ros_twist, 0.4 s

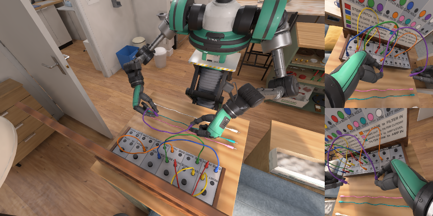R 544 -113 157, -2 82 -57, 92 -21 -34, 0, tips 13 37 125, 16 57 125, 7 44 66, -10 42 59, -21 40 54. L 549 61 161, -3 -83 -56, -92 -19 33, 0, tips 13 -35 124, 16 -56 126, 7 -45 66, -10 -42 59, -21 -40 54. Base. Camera 877 145 635, -57 -37 -73, -46 88 -8

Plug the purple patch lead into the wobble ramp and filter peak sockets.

right_twist: {linear: {x: 0.078, y: -0.028, z: 0.001}, angular: {x: -0.14, y: -0.17, z: 0.24}}
right_gripper: {position: 0.000}
right_thumb: {thumb_x: 0.000, thumb_y: 0.000, thumb_z: 0.000}
right_index: {index_x: 0.000, index_y: 0.000, index_z: 0.000}
right_middle: {middle_x: 0.000, middle_y: 0.000, middle_z: 0.000}
right_ring: {ring_x: 0.000, ring_y: 0.000, ring_z: 0.000}
right_little: {little_x: 0.000, little_y: 0.000, little_z: 0.000}
left_twist: {linear: {x: 0.047, y: 0.026, z: 0.001}, angular: {x: 0.10, y: -0.19, z: -0.24}}
left_gripper: {position: 0.000}
left_thumb: {thumb_x: 0.000, thumb_y: 0.000, thumb_z: 0.000}
left_index: {index_x: 0.000, index_y: 0.000, index_z: 0.000}
left_middle: {middle_x: 0.000, middle_y: 0.000, middle_z: 0.000}
left_ring: {ring_x: 0.000, ring_y: 0.000, ring_z: 0.000}
left_little: {little_x: 0.000, little_y: 0.000, little_z: 0.000}
cmd_vel: {linear: {x: 0.000, y: 0.000}, angular: {z: 0.000}}
